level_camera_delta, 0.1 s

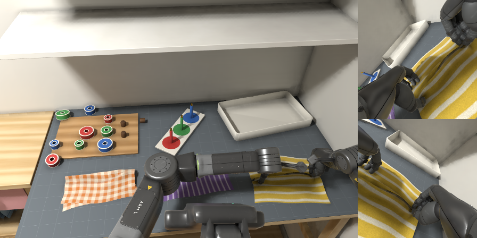R 478 822 641, 0 100 0, 0 0 100, 0, tips 16 39 123, 21 52 125, 4 50 125, -12 47 122, -27 49 109. L 296 840 643, 1 100 0, -21 0 -98, 41, tips 15 -20 124, 21 -77 125, 4 -75 125, -13 -65 122, -28 -91 109. Base. Camera 855, 0 67 74, 100 -1 0

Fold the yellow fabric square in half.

R500500500t500511496i499493497m500496498r500501500l500500500 L500504501500500500480t501486497i500507500m500506500r500495499l501501500 B500500500
